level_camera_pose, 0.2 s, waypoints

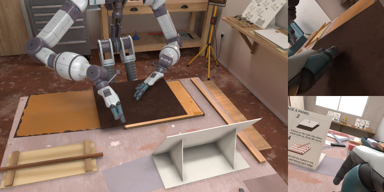R -96 791 938, 37 92 -14, 22 -23 -95, 8, tips 21 38 153, 23 78 155, 9 54 93. L 52 937 1333, -3 98 -21, 68 17 71, 35, tips 72 -128 91, 37 -177 119, 6 -189 125. Base. Camera 1678, 1 57 82, 100 -2 0
R476698485537592486522477405008t500500500i500500500m500500500 L513734583497598479568517571035t500500500i500500500m500500500 B500500500

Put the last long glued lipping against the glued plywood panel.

R461698475538592489518481404008 L513736584501599483568512572020i500506507m501508508
